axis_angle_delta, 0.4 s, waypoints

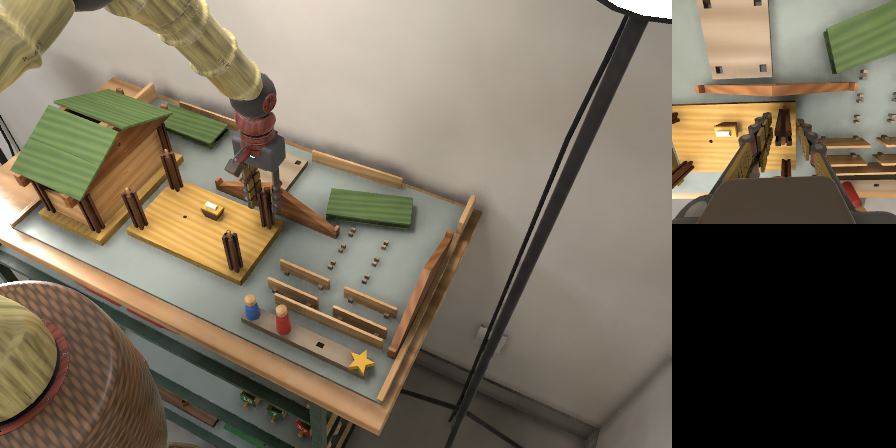R 594 90 114, 0 1 -100, 28 -96 -1, 38. Base. Camera 95 -572 1025, 47 43 -77, 68 -73 0

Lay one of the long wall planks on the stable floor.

position: -0.6 -1.2 8.2; rotation: 0.00 -0.06 1.00 4.0
